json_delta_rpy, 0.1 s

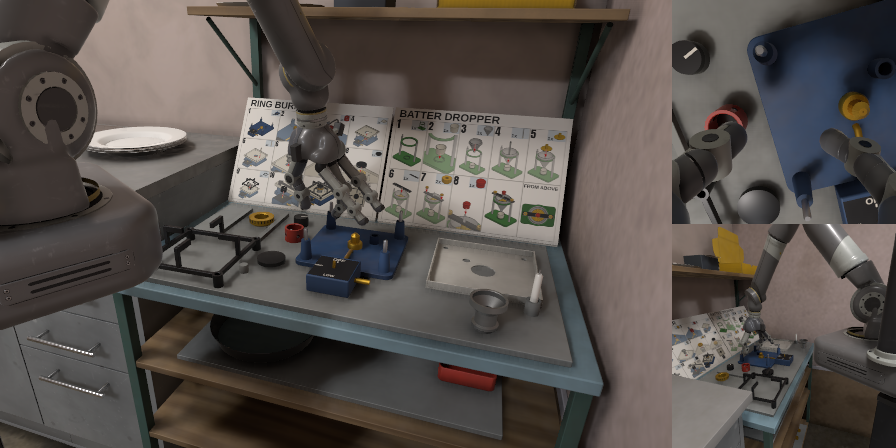R 574 140 888, 14 3 -99, 22 -97 0, 58, tips 0 -42 176, 30 124 157, 0 40 178, -30 125 157. Base. Camera -9 -561 1231, 61 68 -39, 75 -66 2

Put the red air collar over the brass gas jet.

{"arm": {"position": {"x": -8.7, "y": 19.4, "z": -2.9}, "rotation": {"roll": 0.6, "pitch": -2.4, "yaw": -0.4}}}
